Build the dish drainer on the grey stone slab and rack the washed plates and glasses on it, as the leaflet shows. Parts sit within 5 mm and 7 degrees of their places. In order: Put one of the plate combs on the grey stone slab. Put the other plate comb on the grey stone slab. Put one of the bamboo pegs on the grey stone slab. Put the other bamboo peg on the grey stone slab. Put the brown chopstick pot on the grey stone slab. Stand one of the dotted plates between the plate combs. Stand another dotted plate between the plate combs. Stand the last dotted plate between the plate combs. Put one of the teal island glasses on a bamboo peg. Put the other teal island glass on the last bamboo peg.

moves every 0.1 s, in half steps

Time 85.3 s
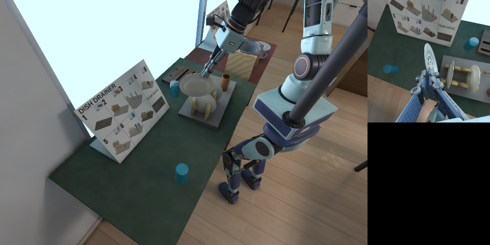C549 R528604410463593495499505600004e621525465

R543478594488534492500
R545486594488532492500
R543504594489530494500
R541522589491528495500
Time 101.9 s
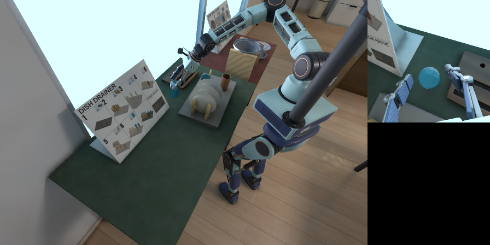C549 R495671472444583493487500599084e612578500

R500534500
R500524500
R500516500
hold
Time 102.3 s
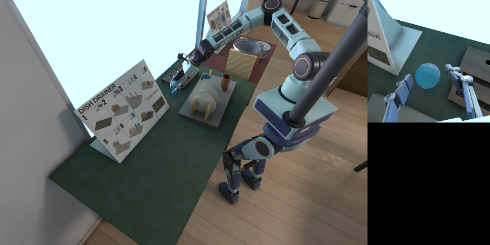C549 R495677472444583493488500599084e611581501

R500502500
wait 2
R500500500500500500460
R500500500500500500460
R500500500500500500460
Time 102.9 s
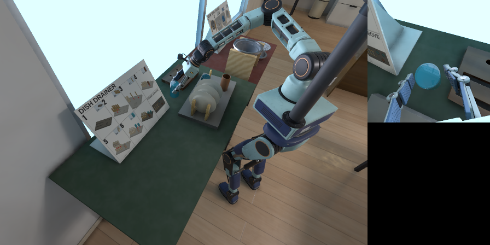C549 R494677472444583493488500599070e611581501

R500500500500500500460
R500500500500500500460
R502500501500500500490
R502488501500500500490
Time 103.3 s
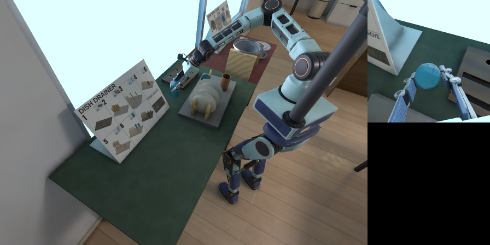C549 R495677472444583493488500599054e611581501

R502464501500502500490
R507436505500504500500
R519414511500508500500e536448494
R536410519500512500500e553444493
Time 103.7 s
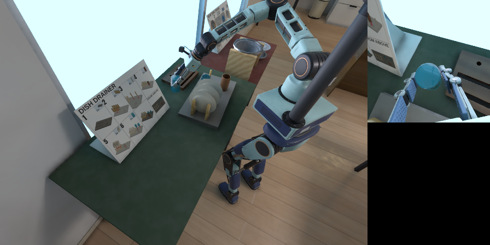C549 R496667473444583495490500600054e615573500

R551418529498514499500e567444492
R564426540498514499500e578446489
R575436546500516500500e588452486
R581450548500518500500
